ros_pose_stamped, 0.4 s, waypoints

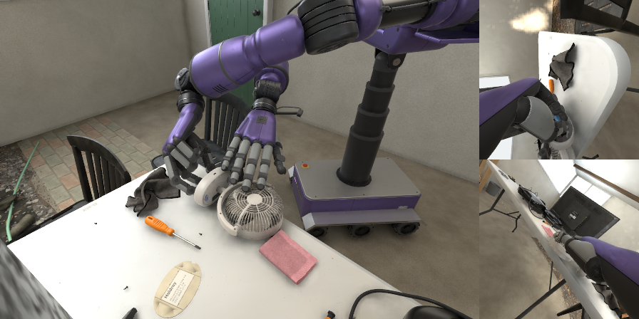R 661 529 -12, 19 34 -92, 18 91 38, 51, tips 97 182 130, 46 250 170, 8 268 179, -31 253 170, -70 214 150. L 826 599 44, -57 50 -65, -72 -69 9, 15, tips 28 -61 217, 38 -80 213, 10 -125 221, -17 -75 99, -39 -74 89. Camera 729 1209 566, -1 -81 -58, -100 3 -2
right_pose: {position: {x: 0.6612, y: 0.5294, z: -0.0117}, orientation: {x: 0.107, y: 0.974, z: 0.186, w: 0.078}}
right_gripper: {position: 0.0512}
right_thumb: {thumb_x: 0.0974, thumb_y: 0.1816, thumb_z: 0.1300}
right_index: {index_x: 0.0464, index_y: 0.2504, index_z: 0.1698}
right_middle: {middle_x: 0.0077, middle_y: 0.2676, middle_z: 0.1790}
right_ring: {ring_x: -0.0307, ring_y: 0.2530, ring_z: 0.1700}
right_little: {little_x: -0.0701, little_y: 0.2142, little_z: 0.1500}
left_pose: {position: {x: 0.8258, y: 0.5990, z: 0.0444}, orientation: {x: -0.829, y: 0.374, z: 0.397, w: 0.124}}
left_gripper: {position: 0.0154}
left_thumb: {thumb_x: 0.0277, thumb_y: -0.0609, thumb_z: 0.2166}
left_index: {index_x: 0.0379, index_y: -0.0801, index_z: 0.2133}
left_middle: {middle_x: 0.0099, middle_y: -0.1249, middle_z: 0.2215}
left_ring: {ring_x: -0.0174, ring_y: -0.0745, ring_z: 0.0986}
left_little: {little_x: -0.0385, little_y: -0.0736, little_z: 0.0894}

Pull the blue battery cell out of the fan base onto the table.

right_pose: {position: {x: 0.6626, y: 0.5253, z: -0.0240}, orientation: {x: 0.104, y: 0.980, z: 0.149, w: 0.080}}
right_gripper: {position: 0.0371}
right_thumb: {thumb_x: 0.0976, thumb_y: 0.1815, thumb_z: 0.1297}
right_index: {index_x: 0.0491, index_y: 0.2397, index_z: 0.1807}
right_middle: {middle_x: 0.0075, middle_y: 0.2667, middle_z: 0.1801}
right_little: {little_x: -0.0691, little_y: 0.2132, little_z: 0.1510}
left_pose: {position: {x: 0.8298, y: 0.5959, z: 0.0438}, orientation: {x: -0.829, y: 0.376, z: 0.396, w: 0.121}}
left_gripper: {position: 0.0014}
left_thumb: {thumb_x: 0.0306, thumb_y: -0.0942, thumb_z: 0.2035}
left_index: {index_x: 0.0380, index_y: -0.0783, index_z: 0.2124}
left_middle: {middle_x: 0.0103, middle_y: -0.0992, middle_z: 0.2115}
left_ring: {ring_x: -0.0184, ring_y: -0.0765, ring_z: 0.0966}
left_little: {little_x: -0.0385, little_y: -0.0736, little_z: 0.0884}
